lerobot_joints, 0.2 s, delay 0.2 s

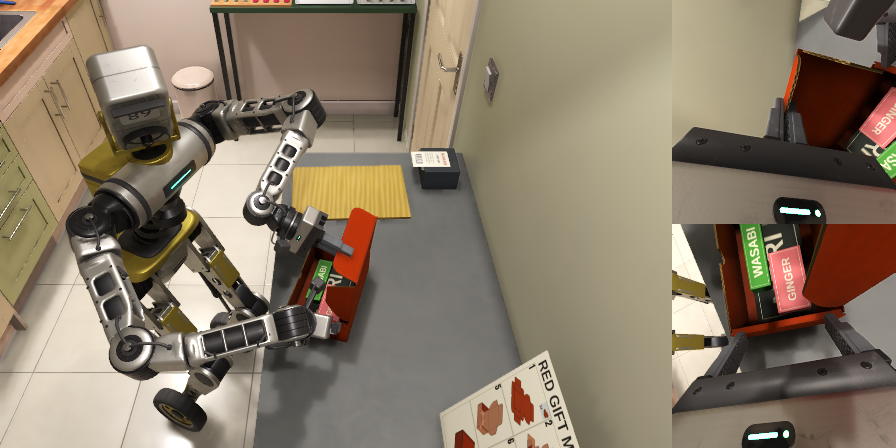R joints 74 37 -69 78 106 -80 -64, 509 -108 78, -10 57 -81, 98 18 1, 104. L joints 112 6 -104 98 46 -91 16, 547 -15 238, 90 16 -41, -41 -7 -91, 4. Torso joints 376. Base. Camera 824 -672 1053, -29 64 -71, 91 42 0
{"right_j1.pos": 73.5, "right_j2.pos": 37.1, "right_j3.pos": -69.4, "right_j4.pos": 78.0, "right_j5.pos": 106.3, "right_j6.pos": -80.3, "right_j7.pos": -63.6, "right_grip.pos": 95, "left_j1.pos": 111.9, "left_j2.pos": 5.7, "left_j3.pos": -104.1, "left_j4.pos": 98.1, "left_j5.pos": 45.9, "left_j6.pos": -90.7, "left_j7.pos": 15.6, "left_grip.pos": 3, "t1.pos": 376.3, "forward.pos": 0.0, "left.pos": 0.0, "turn_left.pos": 0.0}

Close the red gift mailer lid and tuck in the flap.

{"right_j1.pos": 73.2, "right_j2.pos": 36.7, "right_j3.pos": -70.0, "right_j4.pos": 77.4, "right_j5.pos": 105.9, "right_j6.pos": -80.5, "right_j7.pos": -63.3, "right_grip.pos": 95, "left_j1.pos": 112.0, "left_j2.pos": 5.5, "left_j3.pos": -104.3, "left_j4.pos": 97.7, "left_j5.pos": 45.3, "left_j6.pos": -91.0, "left_j7.pos": 15.7, "left_grip.pos": 7, "t1.pos": 375.9, "forward.pos": 0.0, "left.pos": 0.0, "turn_left.pos": 0.0}
